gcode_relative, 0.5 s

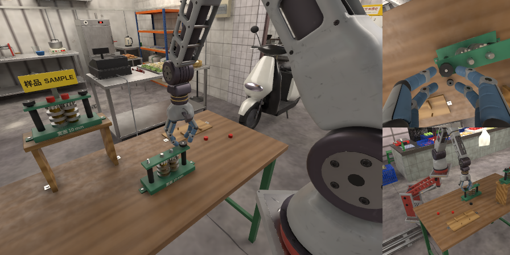R 573 -379 131, 0 -1 -100, 90 44 0, 36, tips 18 -26 146, 18 26 147, -18 25 146, -18 -25 146. Base. Camera 501 223 516, 5 -87 -49, -100 -5 -2

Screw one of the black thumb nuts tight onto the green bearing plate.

G91 G1 X8.7 Y13.7 Z0.0 A0.1 B0.0 C59.8 S35.7
